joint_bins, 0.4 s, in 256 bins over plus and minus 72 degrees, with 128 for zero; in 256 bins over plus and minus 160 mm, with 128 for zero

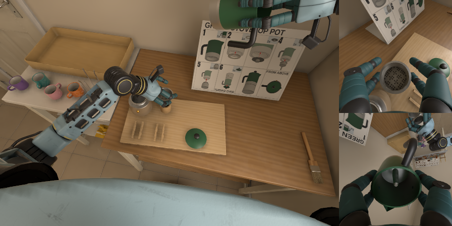R joints 77 69 -60 116 -69 46 77, 512 -123 469, 45 78 -43, -84 53 8, 73, tips 20 -44 131, 19 46 131, -19 46 131, -19 -44 131. L joints 13 32 -32 112 46 -60 74, 489 71 141, 42 -56 -72, -80 -60 0, 56, tips 19 36 131, 19 -36 131, -19 -38 131, -19 37 131. Torso joints 843. Base. Head 8 62. Camera 118 8 673, 46 7 -88, 14 -99 0

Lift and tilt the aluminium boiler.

128 128 128 128 128 128 128 133 128 128 128 128 128 128 128 128 128 128 128 128 122 138 141 145 130 120 141 129 128 128 128 128 128 128 128 129 127 128 128 128 128 128 128 128 128 128
